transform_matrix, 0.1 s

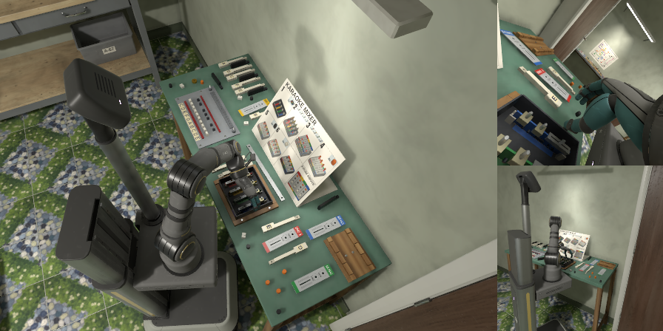R 316 166 100, 13 -27 -95, 36 -88 30, 43, tips 13 12 105, 20 67 106, 6 68 105. Base. Camera 260 -355 1247, 4 51 -86, 100 -5 1
matrix: 0.924 0.360 0.131 0.316 0.383 -0.882 -0.274 0.166 0.017 0.303 -0.953 0.100; gripper: 0.043; thumb: 0.013 0.012 0.105; index: 0.020 0.067 0.106; middle: 0.006 0.068 0.105
base: 0.000 0.000 0.000

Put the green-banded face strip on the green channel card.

matrix: 0.924 0.368 0.105 0.357 0.382 -0.896 -0.225 0.113 0.011 0.248 -0.969 0.109; gripper: 0.049; thumb: 0.013 0.008 0.105; index: 0.020 0.070 0.105; middle: 0.006 0.070 0.105
